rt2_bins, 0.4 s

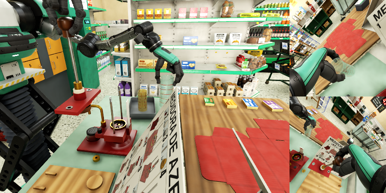R 449 -191 1246, 0 0 -100, 100 1 0, 18, tips 15 29 124, 23 62 125, 6 63 125, -10 43 56, -22 42 51. L 679 64 1040, 1 0 -100, -98 18 -1, 50, tips 15 -8 125, 24 -74 125, 6 -74 125, -10 -42 56, -22 -42 51. Camera 691 -558 1255, -16 90 -41, 99 17 -1

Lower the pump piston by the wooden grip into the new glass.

0 127 128 129 128 128 128 246 128 128 128 128 128 128 128 128 128 128 128 128 128 128 128 128 128 152 128 128 128 161 128 128 128 128 128 128 128 128 128 128 128 128 128 128 128
